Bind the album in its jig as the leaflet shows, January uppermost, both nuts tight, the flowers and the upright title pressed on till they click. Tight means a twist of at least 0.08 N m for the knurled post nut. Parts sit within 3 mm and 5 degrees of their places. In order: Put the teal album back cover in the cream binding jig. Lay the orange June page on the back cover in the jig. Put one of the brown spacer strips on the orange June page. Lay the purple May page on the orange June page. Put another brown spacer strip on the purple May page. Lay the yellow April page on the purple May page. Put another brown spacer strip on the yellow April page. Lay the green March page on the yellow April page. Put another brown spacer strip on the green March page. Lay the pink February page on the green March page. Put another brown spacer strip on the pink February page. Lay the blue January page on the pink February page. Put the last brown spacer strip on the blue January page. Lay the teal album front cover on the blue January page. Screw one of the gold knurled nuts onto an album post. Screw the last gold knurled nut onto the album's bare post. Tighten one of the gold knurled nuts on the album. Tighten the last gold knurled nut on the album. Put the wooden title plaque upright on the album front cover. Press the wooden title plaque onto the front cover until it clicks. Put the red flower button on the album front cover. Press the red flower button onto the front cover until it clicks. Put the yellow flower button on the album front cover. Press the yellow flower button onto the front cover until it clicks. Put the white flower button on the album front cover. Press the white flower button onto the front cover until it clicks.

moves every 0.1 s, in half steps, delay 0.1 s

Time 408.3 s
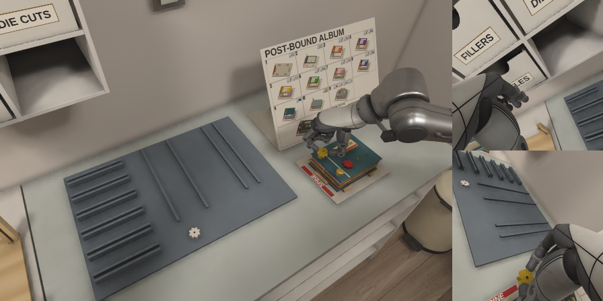C548 R566645382501600501408500540010t517532622i518569623m507547575r489545566e668601340 L419578317500600500566500424103t509510633i525388635m507387635r489387631e421553212

R600526531498522498500e549482453
R590528525498520498500
R577526522500518496500
R557520517500514496500
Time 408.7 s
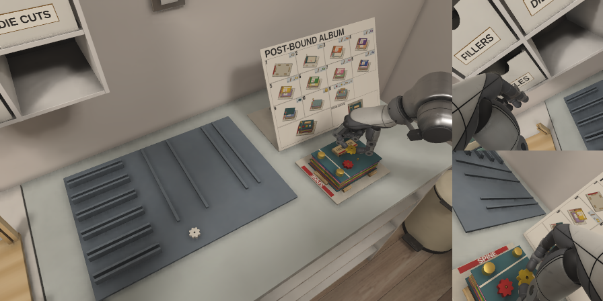C548 R586650388501600498416502554010t517532622i518569623m507547575r489545566e681596329 L419578317500600500566500425103t509510633i525388635m507387635r489387631e421553212

R539514510500508498500
R522508505500504500500
R510502501
R504498498500502498500
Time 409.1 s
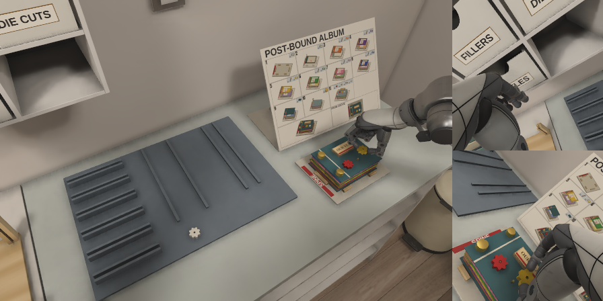C548 R594653390502600498419503559010t517532622i518569623m507547575r489545566e684595325 L419578317500600500566500425103t509510633i525388635m507387635r489387631e421553212

hold
R500498498502500500500
hold
hold
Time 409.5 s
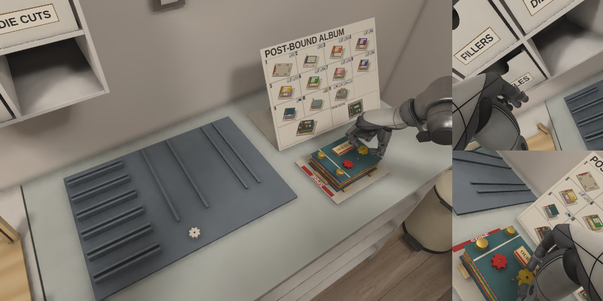C548 R594653391502600498420503560010t517532622i518569623m507547575r489545566e684595325 L419578317500600500566500425103t509510633i525388635m507387635r489387631e421553212

hold
hold
R498498496
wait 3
R500500496
R498502494
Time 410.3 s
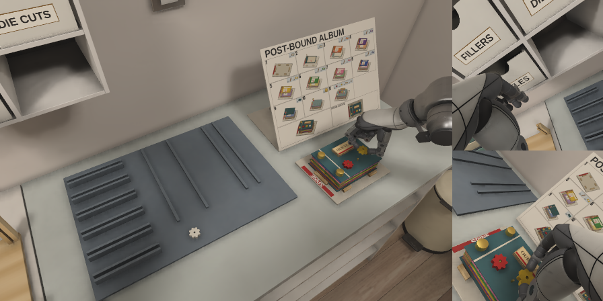C548 R594653390502600498420503559010t517532622i518569623m507547575r489545566e684595325 L419578317500600500566500425103t509510633i525388635m507387635r489387631e421553212

R496506492
R493510490498498500500
R495512490
R498510494
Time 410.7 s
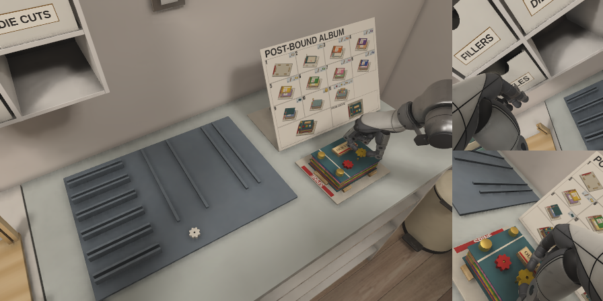C548 R593655389502600498419503559010t517532622i518569623m507547575r489545566e684596324 L419578317500600500566500425103t509510633i525388635m507387635r489387631e421553212

R500510496
R500510498
R500508498
R500508498
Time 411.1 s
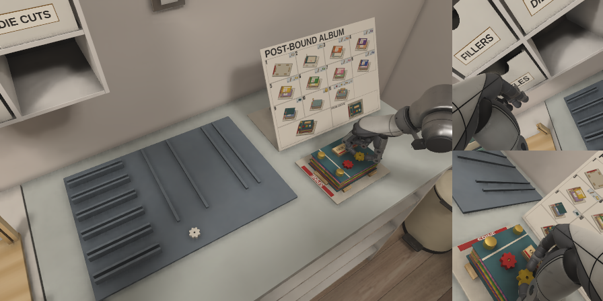C548 R593658389502600497419503559010t517532622i518569623m507547575r489545566e683598324 L419578317500600500566500425103t509510633i525388635m507387635r489387631e421553212

R500508498
R500506498
R500504498
hold
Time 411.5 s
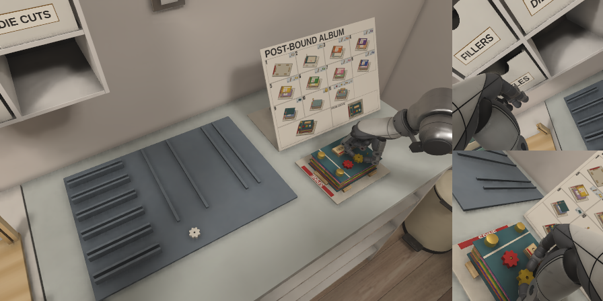C548 R592660389502600497419503559010t517532622i518569623m507547575r489545566e682599323 L419578317500600500566500425103t509510633i525388635m507387635r489387631e421553212

hold
R502498498
hold
hold
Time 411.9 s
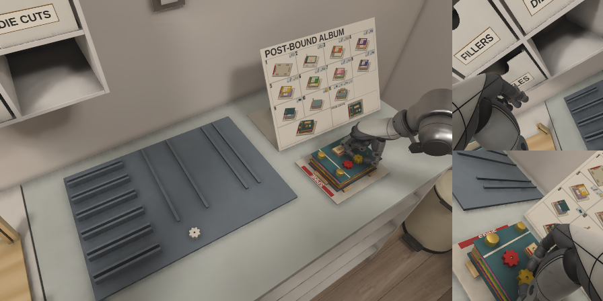C548 R593660389502600497419503559010t517532622i518569623m507547575r489545566e682599323 L419578317500600500566500425103t509510633i525388635m507387635r489387631e421553212

hold
Rt499503499m500500499
Rt500501500i500499500
Rt500499500i500501500m500500501
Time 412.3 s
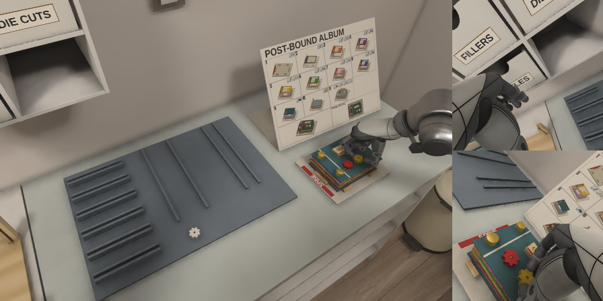C548 R593660389502600498419503559010t517532622i518569623m507547574r489545566e682599323 L419578317500600500566500425103t509510633i525388635m507387635r489387631e421553212

Rm500500501
Rt500499500i500501500
Rt500499500i500501500
Rt500497500i500503500
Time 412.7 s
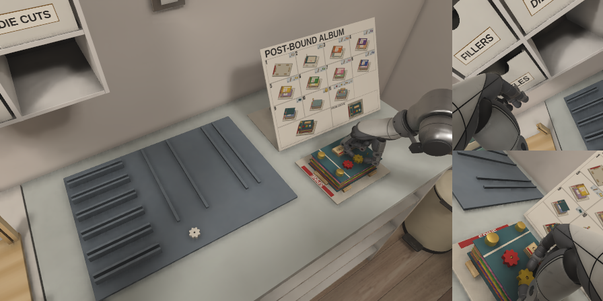C548 R593660389502600498419503559012t516531622i518571624m507547575r489545566e682599323 L419578317500600500566500425103t509510633i525388635m507387635r489387631e421553212

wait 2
Rt500499500m500500502r500500502
Rt500499500
Rm500500501
R500496498
R500494498
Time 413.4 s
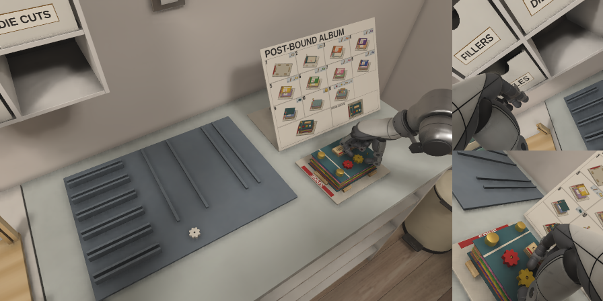C548 R593660389502600498419503559016t516528622i518573624m507547576r489545568e682599323 L419578317500600500566500425103t509510633i525388635m507387635r489387631e421553212

R500494498m500500501r500499501
R500490498m500500502r500499502
R500488498m500500503r500499502
R502488498r500500502
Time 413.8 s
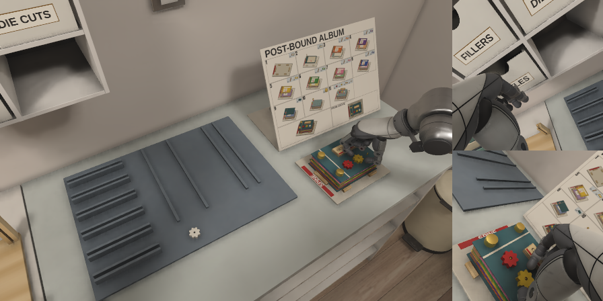C548 R592659389502600498419503559016t516528622i518573624m507547577r489544569e683599324 L419578317500600500566500425103t509510633i525388635m507387635r489387631e421553212

R502492498
R500494498m500500501r500500501
hold
R500498498t501504500i500497500
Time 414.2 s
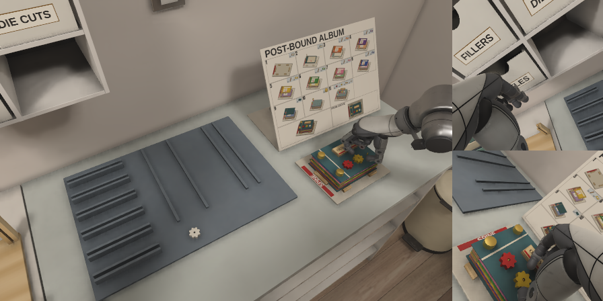C548 R593658389502600497419503559016t516528622i518573624m507547580r489544571e683598324 L419578317500600500566500425103t509510633i525388635m507387635r489387631e421553212

Rt501505500i500495500
Rt501505500i500495500
Rt501505500i501495500
Rt501505500i501495500
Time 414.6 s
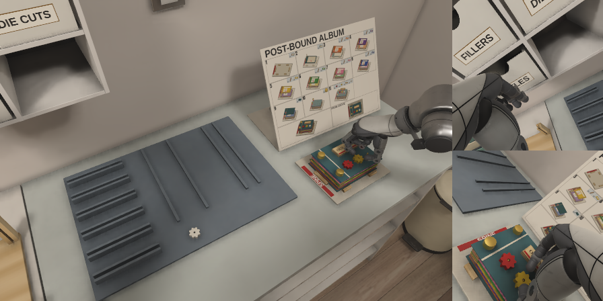C548 R592658389502600498419503559010t517532622i518569624m507547580r489543571e683598324 L419578317500600500566500425103t509510633i525388635m507387635r489387631e421553212

Rt501505500i501495500
Rt501505500i500495500
Rt500502499i500498499
Rt500503499i500497499m500500497r500500498
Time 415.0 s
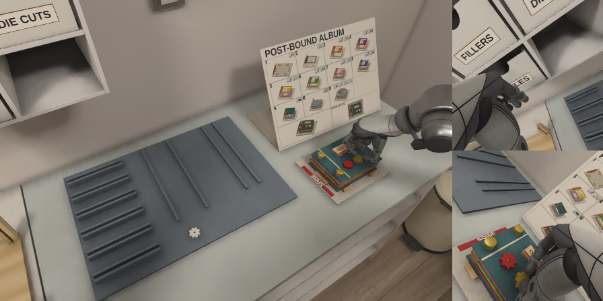C548 R593658389502600497419503559001t518538622i519563624m507547580r489543571e683598324 L419578317500600500566500425103t509510633i525388635m507387635r489387631e421553212

Rt500501500i500499500m499500500r500500501
Rt500502500i500498500m500500499r500500499
R500500498m500500498r500501497
R500502498t500500501i500500501m500500501r500500501
R500504498i500500501
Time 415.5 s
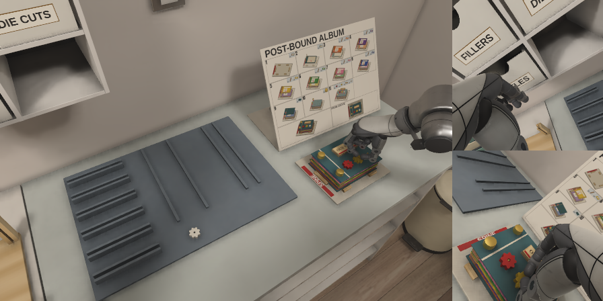C548 R592658389502600498419503559000t518541622i519561623m507547577r489544569e683598324 L419578317500600500566500425103t509510633i525388635m507387635r489387631e421553212

R500506498
R502506498
R502506498
R502508498
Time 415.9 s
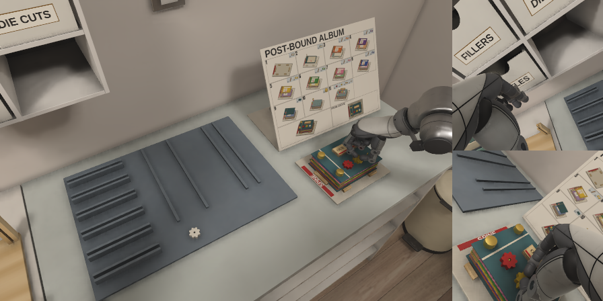C548 R592659389502600498419503559000t518540623i519560624m507547580r489543572e683599324 L419578316500600500566500425103t509510633i525388635m507387635r489387631e421553212

hold
Ri499501501
hold
Rt500500499
Ri499502501
